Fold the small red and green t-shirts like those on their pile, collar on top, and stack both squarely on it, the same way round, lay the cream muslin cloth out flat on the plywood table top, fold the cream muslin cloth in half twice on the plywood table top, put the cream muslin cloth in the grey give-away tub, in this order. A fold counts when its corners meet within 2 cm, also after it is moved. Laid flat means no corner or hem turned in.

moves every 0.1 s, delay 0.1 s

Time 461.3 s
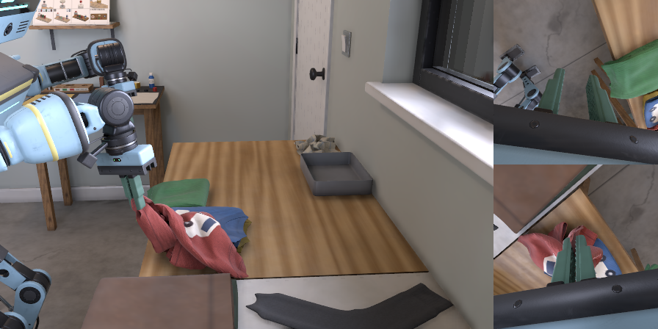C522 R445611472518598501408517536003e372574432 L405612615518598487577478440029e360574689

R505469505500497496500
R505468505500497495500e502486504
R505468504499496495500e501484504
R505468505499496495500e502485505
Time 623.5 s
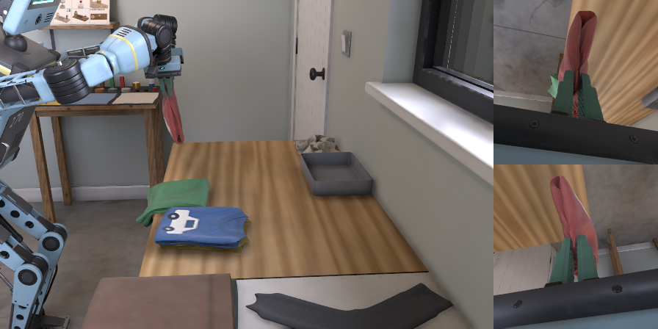C522 R436591632503593536400505495006e383565561 L433592664507593465600495506008e375568730

hold
L499500500500500501500
hold
hold
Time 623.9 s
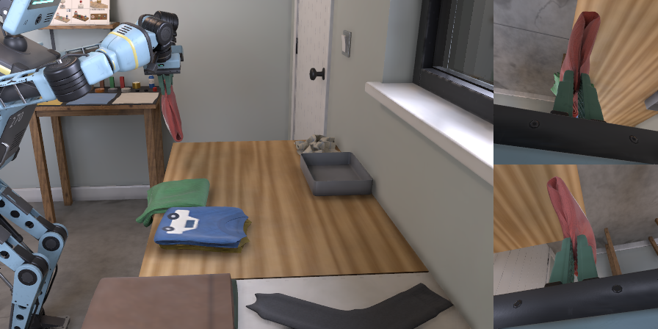C522 R436590632501593536400504494006e383564561 L432591664505593465600497506008e375568730

hold
hold
hold
hold
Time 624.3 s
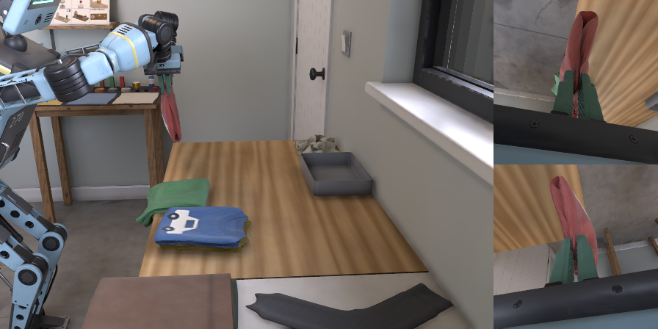C522 R436590632502593536400504495006e383564561 L432591664505593465600497505008e375568729

hold
hold
hold
hold
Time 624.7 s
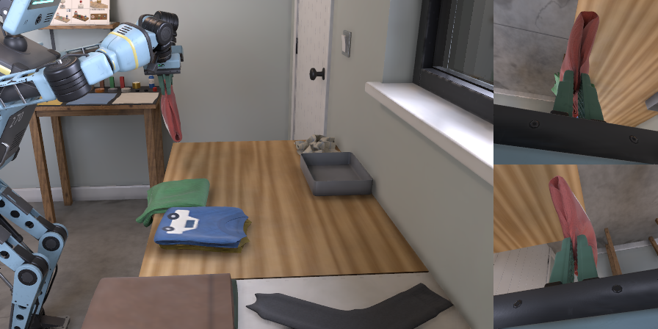C522 R436590632502593536400504495006e383564561 L432591664505593465600497505008e375568730

hold
hold
hold
hold
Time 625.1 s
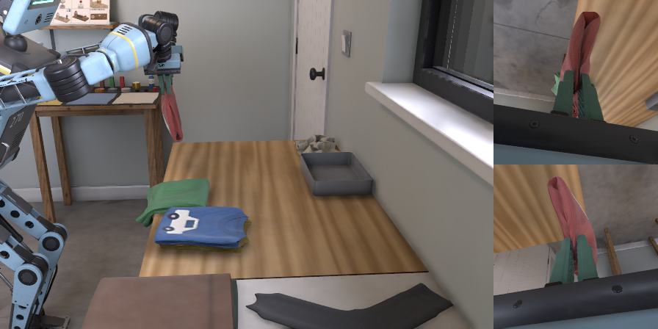C522 R436590632502593536400504495006e383564561 L432591664505593465600497505008e375568730

B500498500
B500496500
B500493499
B501491499
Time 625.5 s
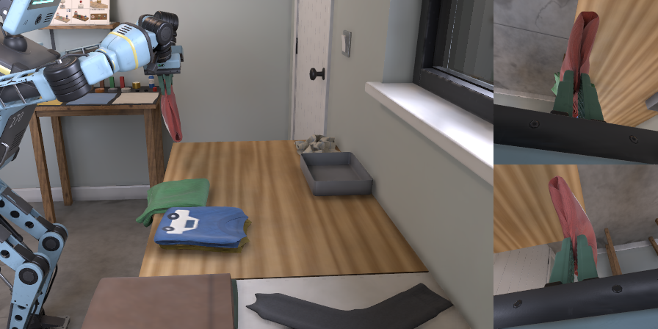C522 R436590631502593536400504495006e383564559 L432591663505593465600497506008e375568728

B501488499
B500485499
B500483499
B500481499
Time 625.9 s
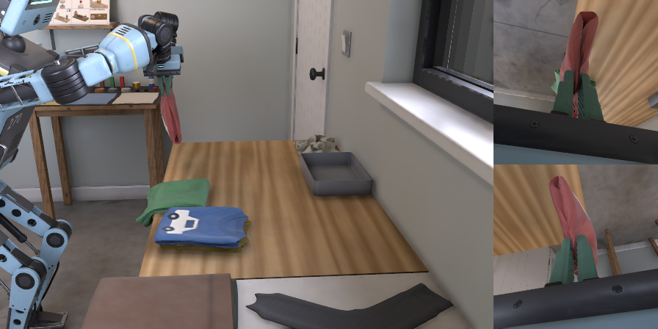C522 R436590625502593536400504495006e384564553 L433591657505593465600497505008e376568722

R500500500 B500478498
B501476498
B501474498
B501472498
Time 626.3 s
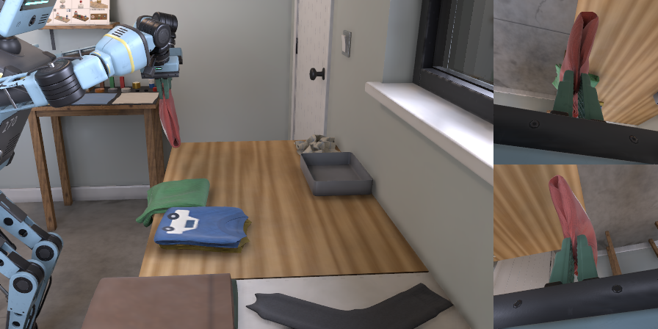C522 R437590615502593536400504495006e384564542 L434591646505593465600497505008e377568711

L500500500 B500470497
B500468497
B501466497
B501465498
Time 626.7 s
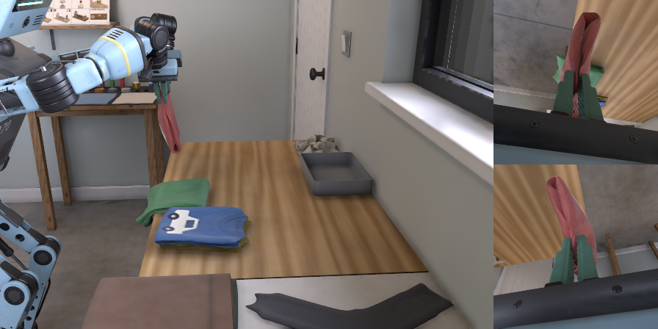C522 R437590600502593536400504496006e384564528 L435591632505593465600497504008e379568696

B501464497
B501463497
B501462497
B500461497
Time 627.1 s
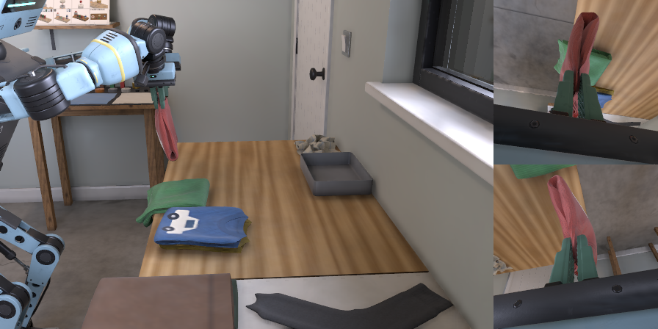C522 R438590583503593536400504497006e384564511 L436591615504593464600497503008e381568679

B500460497
B501460497
B501460497
B501460497
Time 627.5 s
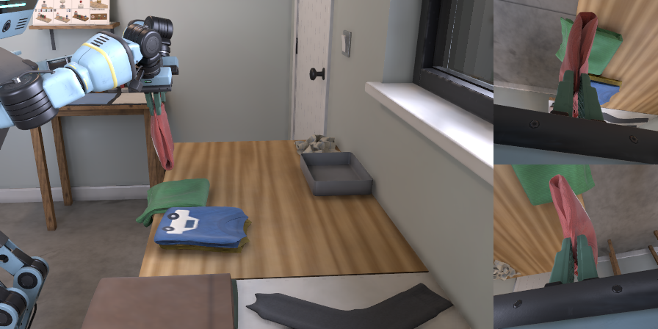C522 R439590564503593536400504498006e384564493 L437591596504593465600497502008e382568661

B501460497
B501460496
L500500500 B500461496
B500462497
